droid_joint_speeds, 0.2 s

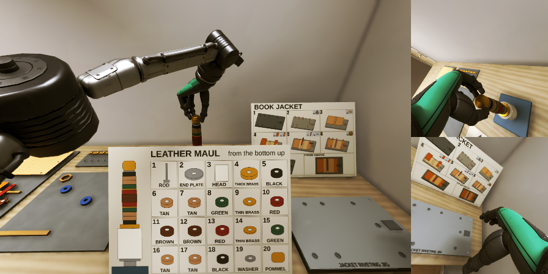R joints 89 110 -54 128 -92 79 -144, 379 -426 251, 0 0 -100, 97 -26 0, 96, tips 15 -12 123, 21 106 124, 4 106 125, -13 107 122, -28 104 102. L joints 119 5 -98 52 72 -102 92, 645 71 264, 0 1 -100, -62 -78 -1, 29, tips 16 -24 125, 24 -68 125, 6 -69 125, -10 -42 58, -22 -41 52. Torso joints 227. Base. Camera 159 6 463, 87 6 -49, 7 -100 -1

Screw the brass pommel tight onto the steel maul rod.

[0.00, 0.00, 0.01, 0.00, 0.00, 0.01, 0.01, 0.00, 0.000, 0.000, 0.000, 0.000, 0.000, 0.000, 0.000, 0.000, 0.000, 0.000, 0.000, 0.000, 0.000, 0.000, 0.000, -0.01, -0.04, 0.01, -0.07, -0.01, -0.05, 0.10, 0.70, 0.000, 0.000, 0.000, 0.000, 0.000, 0.000, 0.000, 0.000, 0.000, 0.001, 0.000, 0.006, 0.004, 0.001, 0.008, 0.000, 0.000, 0.000, 0.00]
